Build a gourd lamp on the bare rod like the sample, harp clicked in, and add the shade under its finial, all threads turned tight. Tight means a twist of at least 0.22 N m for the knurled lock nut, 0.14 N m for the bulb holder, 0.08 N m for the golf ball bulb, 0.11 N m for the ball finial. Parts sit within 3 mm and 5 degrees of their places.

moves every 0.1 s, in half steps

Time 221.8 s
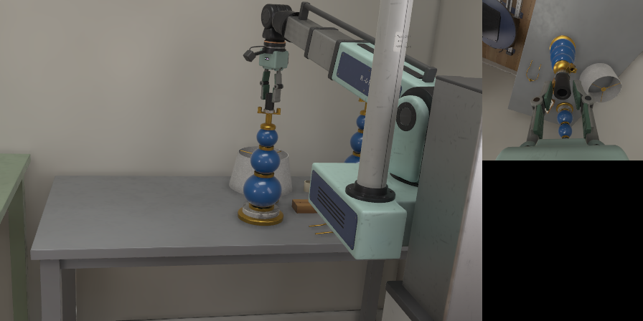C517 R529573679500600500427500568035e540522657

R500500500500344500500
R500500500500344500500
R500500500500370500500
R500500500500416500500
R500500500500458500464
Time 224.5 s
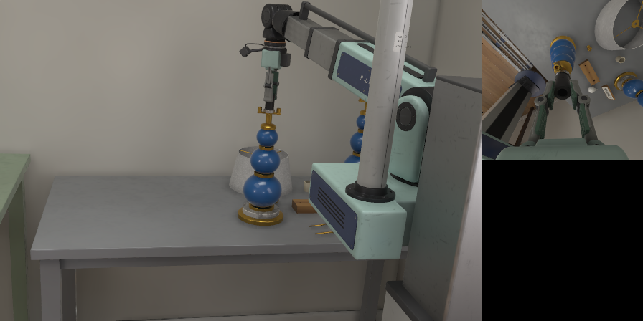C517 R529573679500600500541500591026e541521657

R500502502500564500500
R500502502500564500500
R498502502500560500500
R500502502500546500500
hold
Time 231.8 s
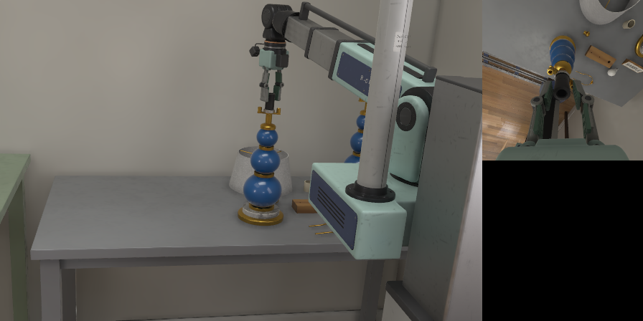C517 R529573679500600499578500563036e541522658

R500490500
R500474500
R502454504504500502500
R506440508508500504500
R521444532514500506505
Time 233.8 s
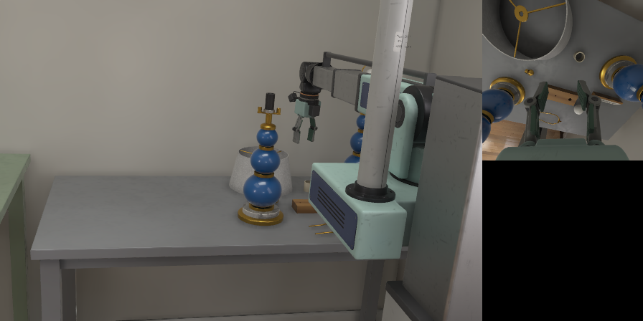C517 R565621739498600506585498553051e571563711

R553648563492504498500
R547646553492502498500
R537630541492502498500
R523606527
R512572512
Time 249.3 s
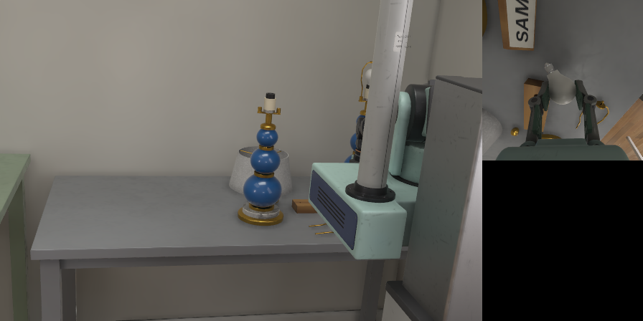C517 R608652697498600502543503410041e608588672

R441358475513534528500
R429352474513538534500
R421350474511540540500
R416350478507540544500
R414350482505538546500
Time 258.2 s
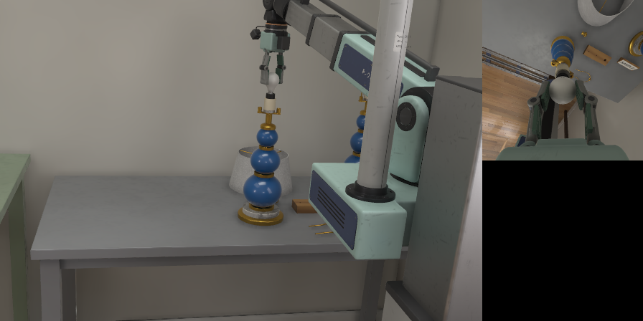C517 R529561679500600500578500563044e540511658

hold
hold
R500498500500472500500
R500498500500426500500
R500500500500382500500
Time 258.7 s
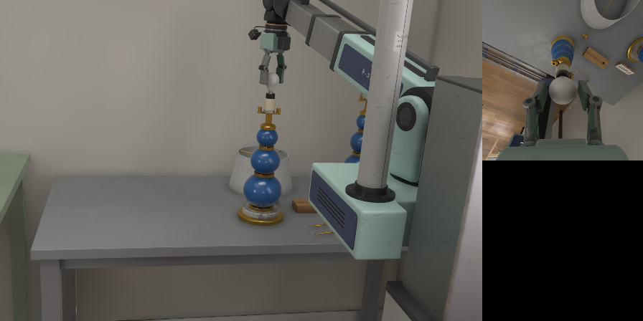C517 R529561679500600500568500573053e540511657

R500500500500356500500
R500500500500346500500
R500500500500344500500
R500500500500342500500
R500500500500342500500
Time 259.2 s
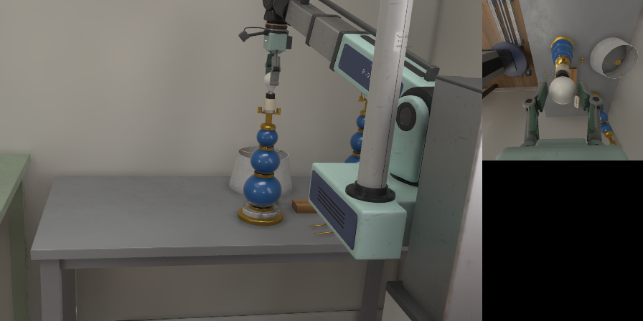C517 R529561679500600500471500596053e540511657

R500500500500342500500
R500500500500342500500
R500500500500342500500
R500500500500342500500
R500500500500342500500
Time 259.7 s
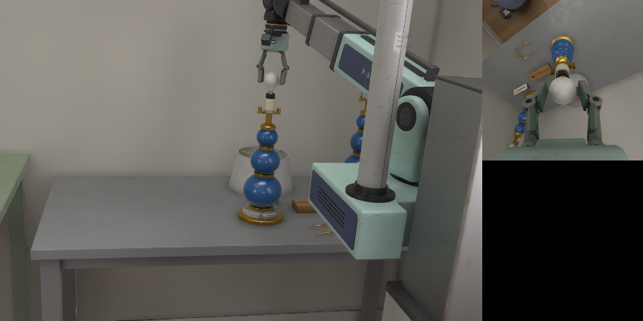C517 R529561679500600500401500517053e540511658

R500500500500342500500
R500500500500342500500
R500500500500342500500
R500500500500342500500
R500500500500342500500
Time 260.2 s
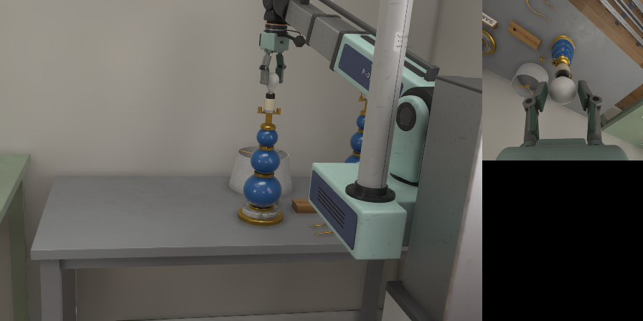C517 R529561679500600500441500419053e540511658

R500500500500342500500
R500500500500342500500
R500500500500342500500
R500500500500342500500
R500500500500342500500
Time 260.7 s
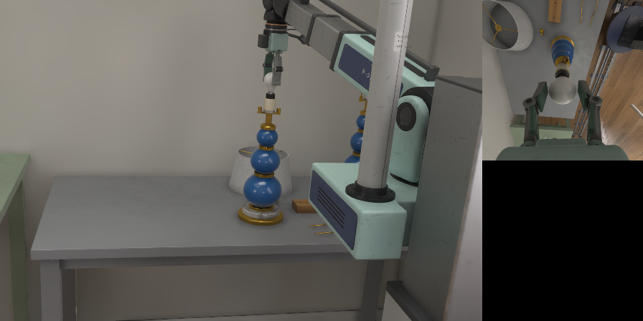C517 R529561679500600500546500411053e540511658

R500500500500342500500
R500500500500368500500
R500500500500414500500
R500500500500458500487
hold
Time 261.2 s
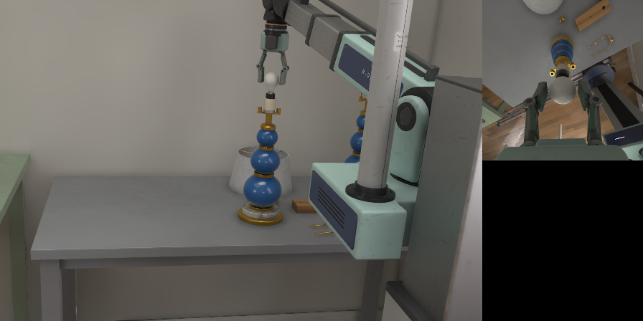C517 R529561679500600500596500471053e540511658

hold
hold
hold
R500500500500502500495
hold
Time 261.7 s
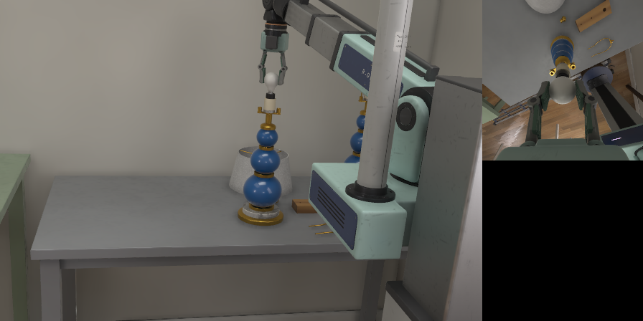C517 R529561679500600500596500473043e540511658

hold
hold
R500500500500548500500
R500502500500598500500
R500502500500636500500
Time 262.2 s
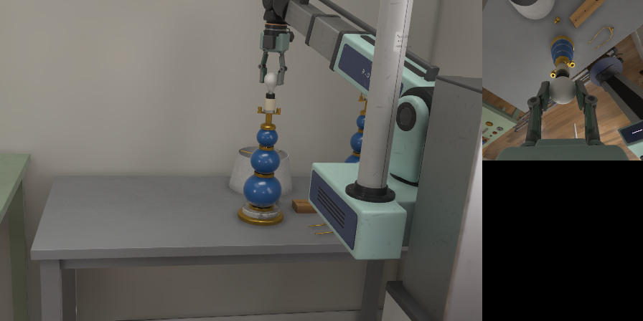C517 R529561679500600500583500444043e540511658

R500502500500652500500
R500502500500656500500
R500502500500658500500
R500502500500658500500
R500502500500658500500
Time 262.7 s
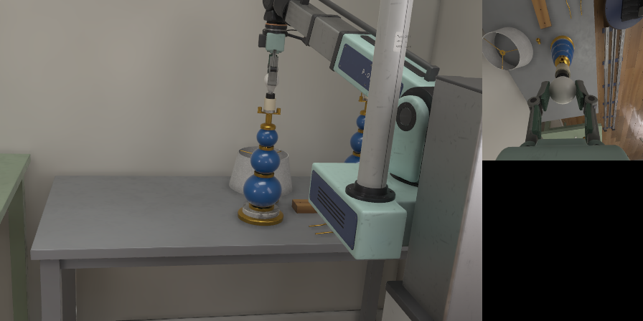C517 R529561679500600500489500401043e540511658

R500502500500658500500
R500502500500658500500
R500502500500658500500
R500502500500658500500
R500502500500658500500
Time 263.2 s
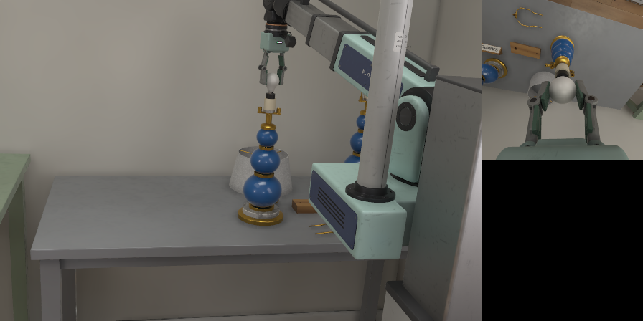C517 R529561679500600500406500465043e540511658

R500502500500658500500
R500502500500658500500
R500502500500658500500
R500502500500658500500
R500502500498658500500
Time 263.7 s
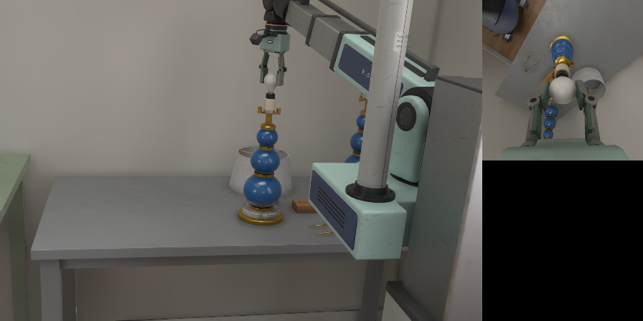C517 R529561679500600500427500568043e540511657

R500502500498658500500
R500502500500658500500
R500502500500658500500
R500502500500658500500
R500502500500658500500
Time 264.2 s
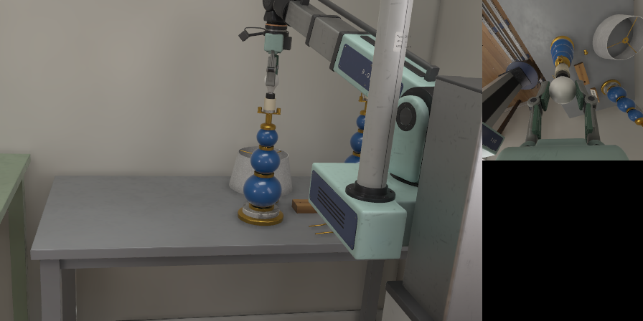C517 R529561679500600500528500596043e540511657

R500502500500650500500
R500502500500610500500
R500502500500562500500
hold
hold
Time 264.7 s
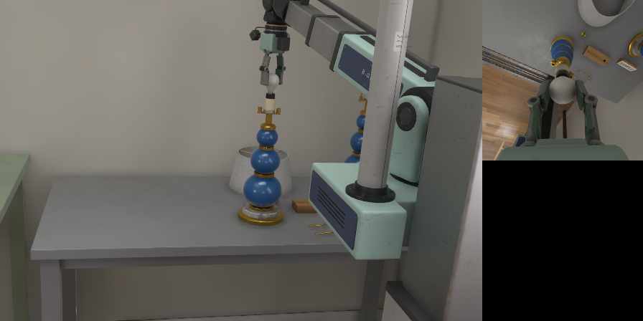C517 R529562679500600500577500564043e540511657

hold
hold
R500500500500500500510
hold
hold
hold
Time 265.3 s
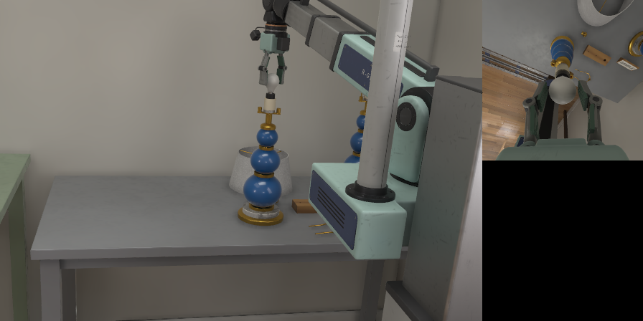C517 R529562679500600500577500563053e540511657

R500500500500474500500
R500500500500426500500
R500500500500382500500
R500500500498356500500
R500500500498348500500
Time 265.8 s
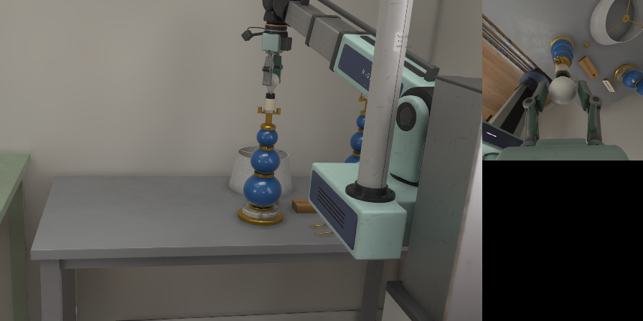C517 R529562679500600500535500594053e540511657

R500500500500344500500
R500500500500342500500
R500500500500342500500
R500500500500342500500
R500500500500342500500
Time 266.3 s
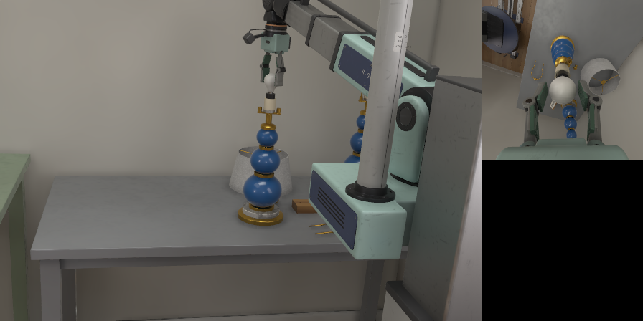C517 R529562679500600500433500574053e540511657

R500500500500342500500
R500500500500342500500
R500500500500342500500
R500500500500342500500
R500500500500342500500
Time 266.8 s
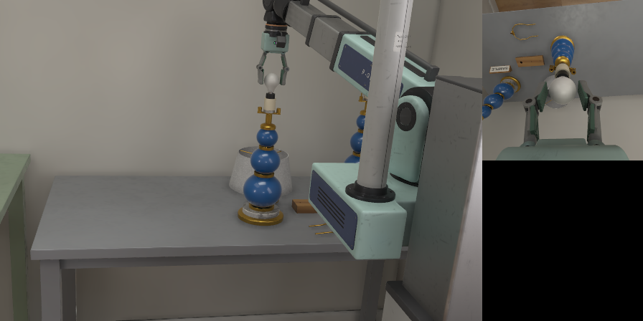C517 R529562679500600500404500473053e540511657

R500500500500342500500
R500500500500342500500
R500500500500342500500
R500500500500342500500
R500500500500342500500
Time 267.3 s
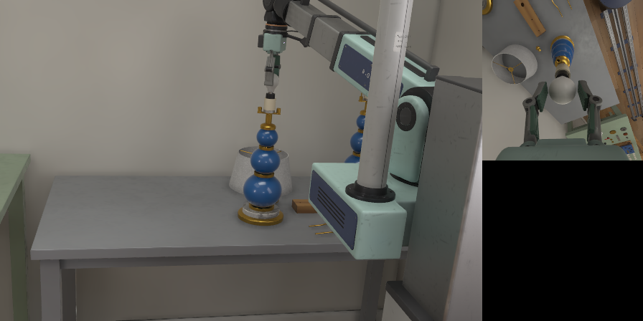C517 R529562679500600500481500402053e540511657

R500500500500342500500
R500500500500342500500
R500500500500342500500
R500500500500342500500
R500500500500368500500
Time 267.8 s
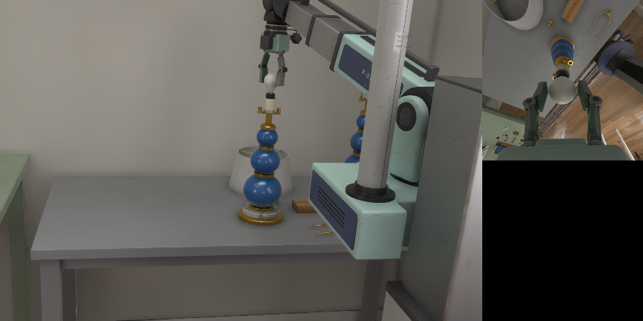C517 R529562679500600500579500439053e540511658

R500500500500414500500
R500500500500458500487
hold
hold
hold
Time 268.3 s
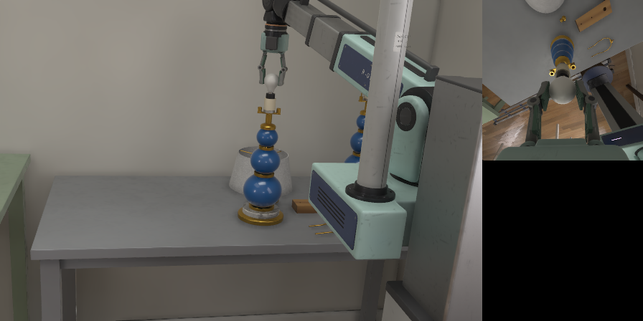C517 R529562679500600500596500473043e540511658

hold
R500502500502500500495
hold
hold
hold
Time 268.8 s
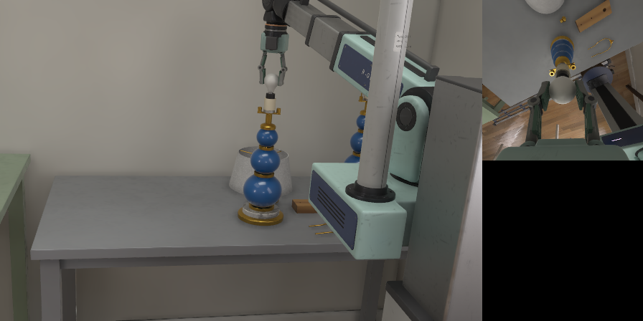C517 R529561679500600500596500473043e540511657

R500502500500550502500
R500502500500600502500
R500502500500638500500
R500502500500652500500
R500502500500656500500
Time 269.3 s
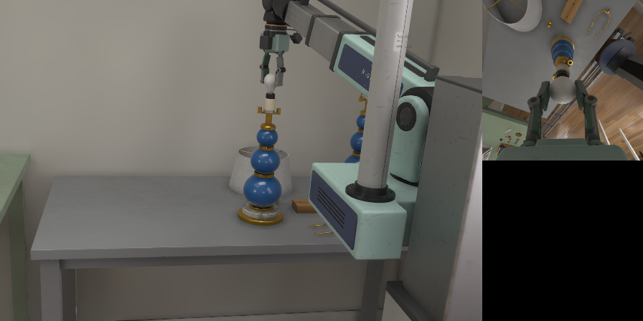C517 R529562679500600500562500421042e540511658

R500502500500658500500
R500502500500658500500
R500502500500658500500
R500502500500658500500
R500502500500658500500
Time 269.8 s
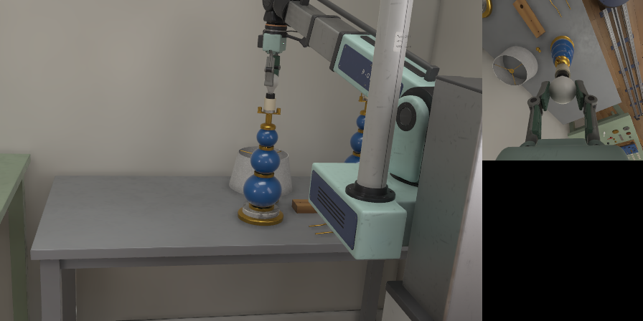C517 R529562679500600500457500410042e540512658

R500502500500658500500
R500502500500658500500
R500502500500658500500
R500502500500658500500
R500502500500658500500
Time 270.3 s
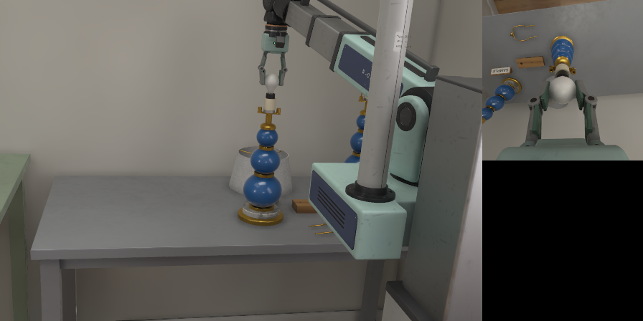C517 R529562679500600500400500498042e540512658

R500502500500658500500
R500502500500658500500
R500502500500658500500
R500502500500658500500
R500502500498658500500
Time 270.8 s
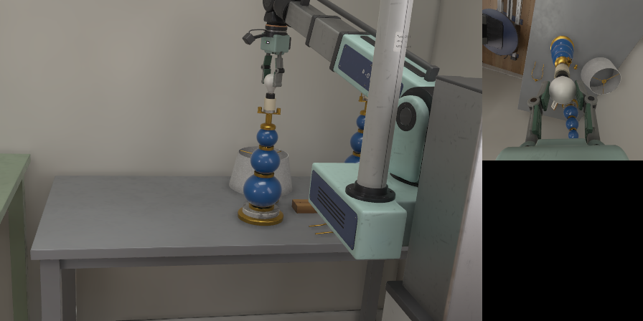C517 R529562679500600500453500588042e540512657

R500502500498658500500
R500502500498658500500
R500502500500658500500
R500502500500650500500
R500502500500610500500
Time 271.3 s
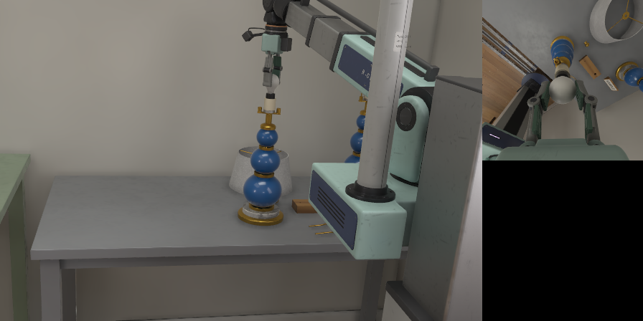C517 R529562679500600500557500582042e540512657

R500502500498562500500
hold
hold
hold
hold
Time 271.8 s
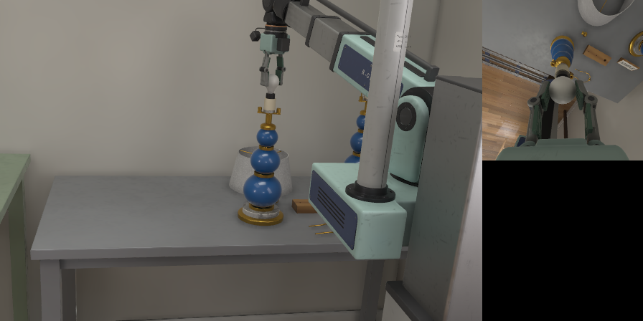C517 R529562679500600500577500564042e540512657

R500502500500500500510
hold
hold
hold
hold
hold
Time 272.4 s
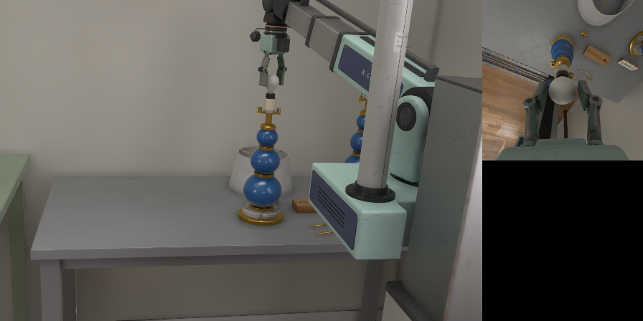C517 R529562679500600500577500564053e540512657

R500498500500474500500
R500498500500426500500
R500500500500382500500
R500500500500356500500
R500500500500348500500
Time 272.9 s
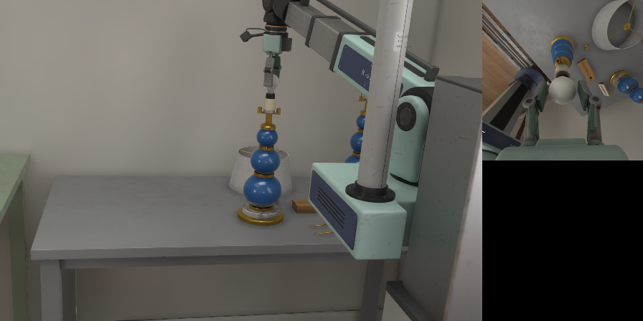C517 R529562679500600500525500597053e540512657

R500500500500344500500
R500500500500342500500
R500500500500342500500
R500500500500342500500
R500500500500342500500
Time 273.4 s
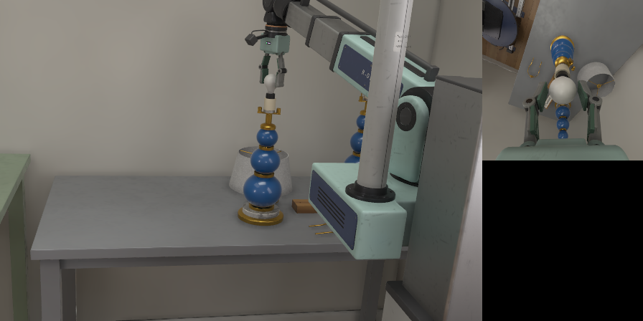C517 R529562679500600500425500566053e540512657

R500500500500342500500
R500500500500342500500
R500500500500342500500
R500500500500342500500
R500500500500342500500
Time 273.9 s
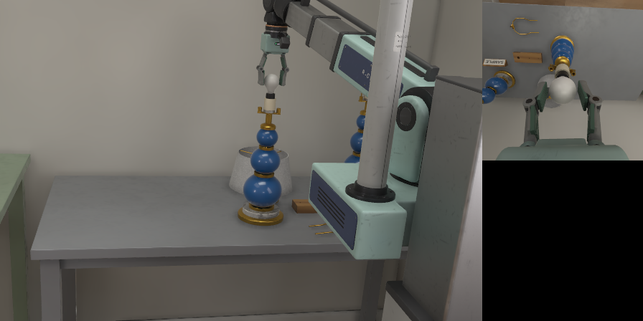C517 R529562679500600500407500463053e541512657

R500500500500342498500
R500500500500342498500
R500500500500342500500
R500500500500342500500
R500500500500342500500
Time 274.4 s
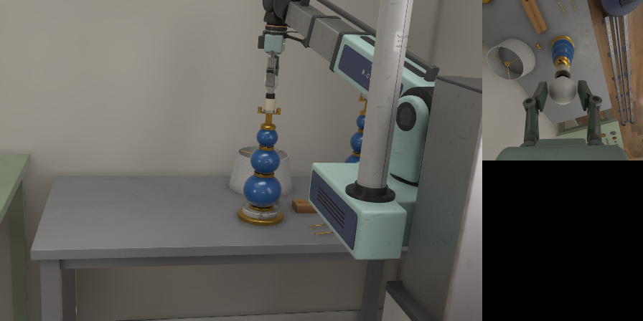C517 R529562679500600500492500400053e540512658

R500500500500342500500
R500500500500342500500
R500500500500342500500
R500500500500342500500
R500500500500368500500
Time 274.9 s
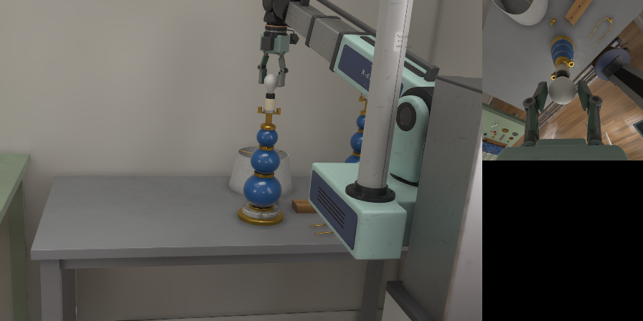C517 R529562679500600500585500448053e540512658

R500500500500414500500
R500500500500458500487
hold
hold
hold
hold
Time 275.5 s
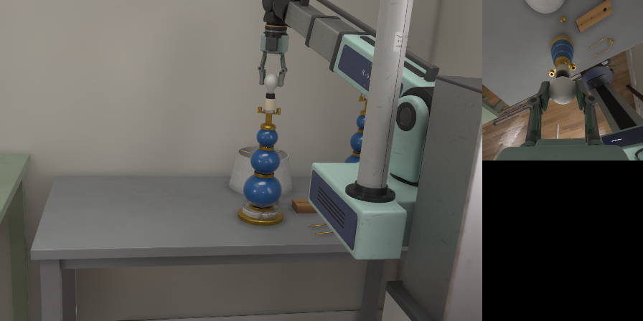C517 R529562679500600500596500473043e540512658

R500500500500502500495
hold
hold
hold
R500502500500548500500
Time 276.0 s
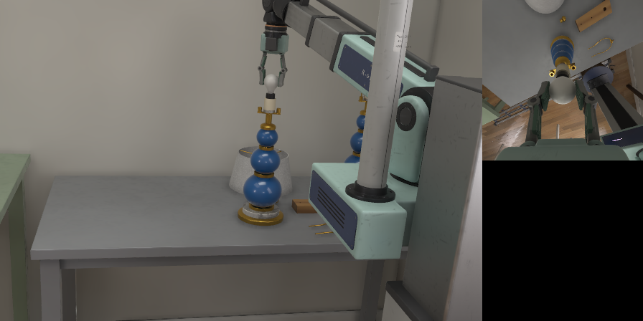C517 R529562679500600500596500471043e540512658

R500502500500598500500
R500502500500638500500
R500502500500652500500
R500502500500656500500
R500502500500658500500
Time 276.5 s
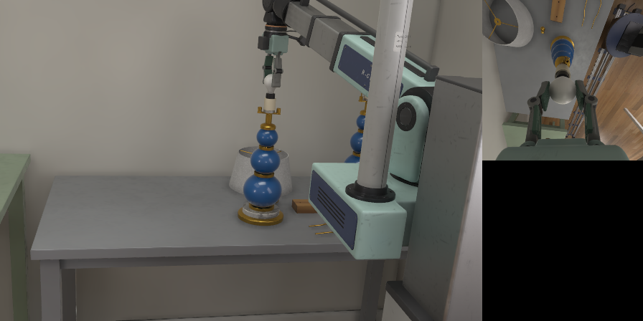C517 R529562679500600500533500405043e540512658

R500502500500658500500
R500502500500658500500
R500502500500658500500
R500502500500658500500
R500502500500660500500
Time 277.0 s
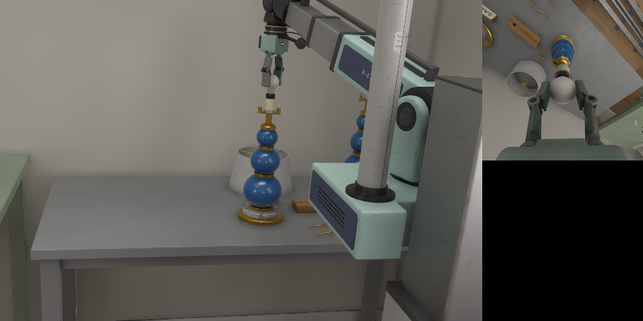C517 R529562679500600500430500429043e540512658

R500502500500660500500
R500502500500660500500
R500502500500658500500
R500502500500658500500
R500502500500658500500
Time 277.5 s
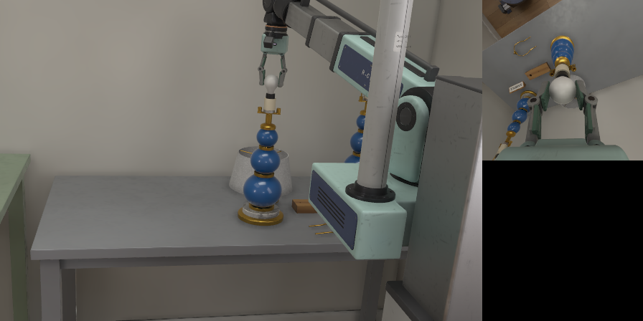C517 R529562679500600500405500531043e540512657

R500502500500658500500
R500502500498658500500
R500502500498658500500
R500502500500654500500
R500502500500630500500
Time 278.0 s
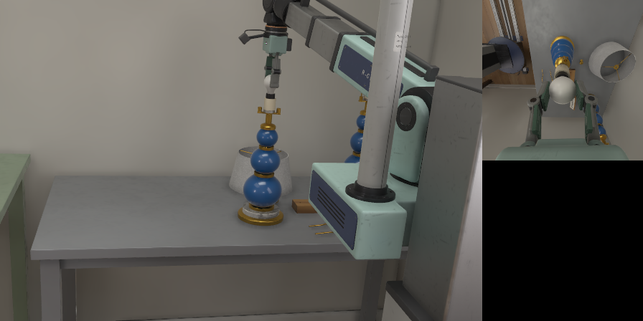C517 R529563679500600500484500599043e540512657

R500502500500600500500
R500502500498578500500
R500502500498568500500
R500500500500564500500
R500500500500564500500
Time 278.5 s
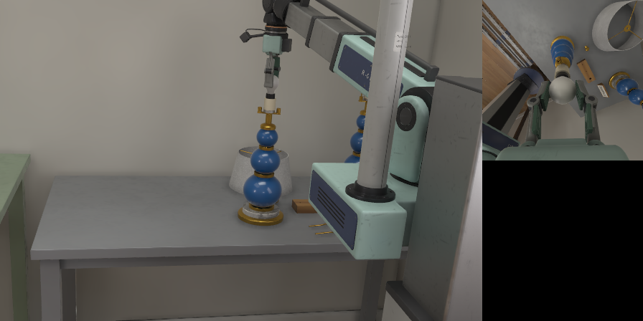C517 R529563679500600500537500593044e540512657

R500500500500564500500
R500500500500564500500
R500500500500564500500
R500500500500562500500
R500500500500546500500
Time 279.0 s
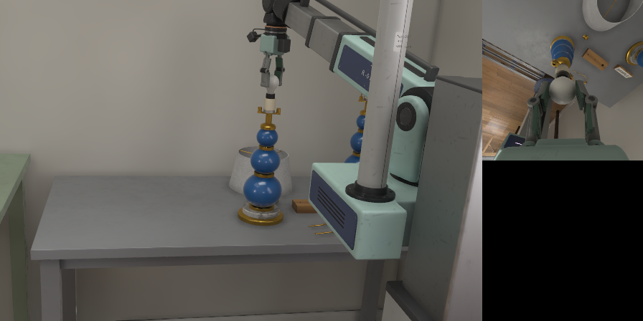C517 R529563679500600500572500569044e540512657

hold
hold
hold
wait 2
R500500500500502500510
hold
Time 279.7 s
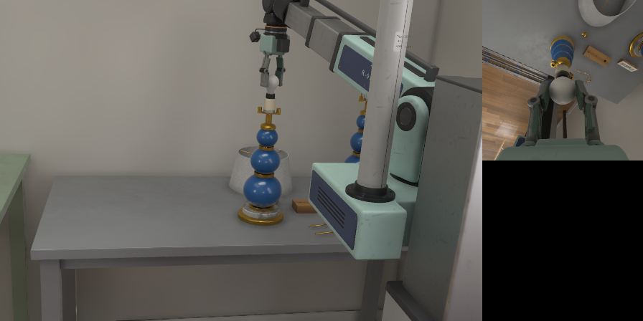C517 R529563679500600500576500564043e540512657

hold
hold
hold
hold
R500492500
R500476500
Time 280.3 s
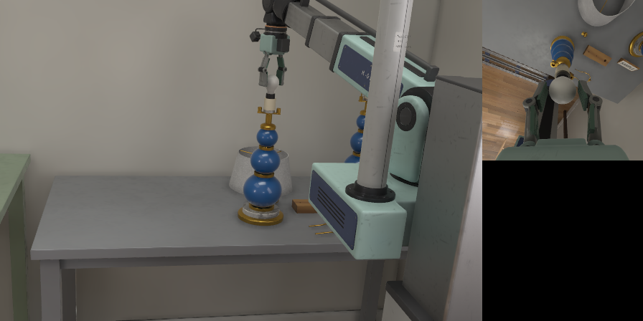C517 R529562679500600500577500564053e540512657

R502458500
R506444498500496504500
R526450493502482510505
R562466483505460522500
R599498476507442530518
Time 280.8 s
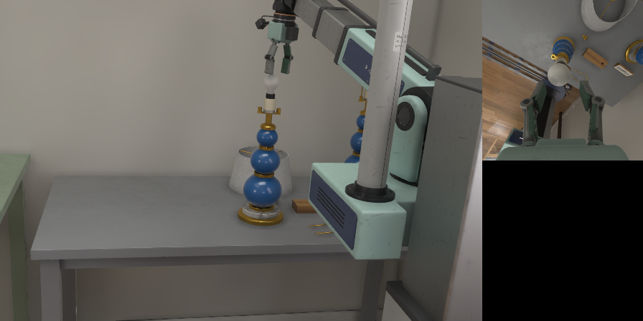C517 R535553678493600501568504573061e546505656

R623532473509434534500
R629566473507436534513
R625592475505440530500
R617608479503448528509
R606620482503454526500
